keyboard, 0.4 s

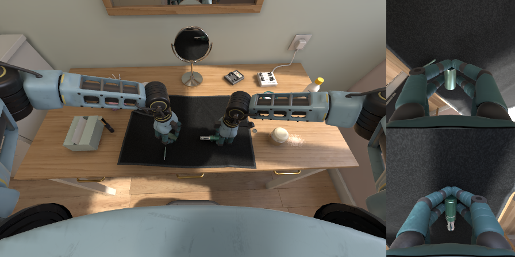R 123 598 294, -7 100 0, 0 0 -100, 0, tips 19 -3 132, 19 7 133, -19 17 131, -19 -16 131. L -92 558 287, 4 100 -2, 56 -1 83, 0, tips 19 8 127, 19 -5 126, -19 -17 130, -19 16 130. Base. Head 0 60. Camera 618, 0 87 49, 100 0 0

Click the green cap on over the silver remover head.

L> d43 f12 w5 k1 q24 l1 z11 thumb 0 12 5 index 0 -17 7 middle 0 -16 7 ring 0 17 8
